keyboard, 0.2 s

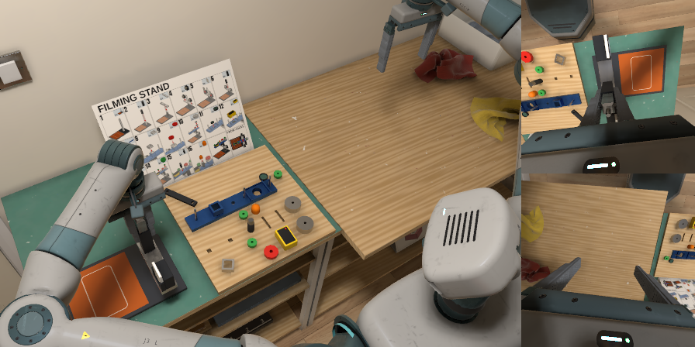R 400 775 1062, 0 100 0, -90 0 -44, 128. L -256 942 608, 0 100 1, -85 0 -52, 27. Camera 1123, 1 76 64, 100 -2 0

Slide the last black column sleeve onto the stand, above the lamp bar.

L> f1 x26
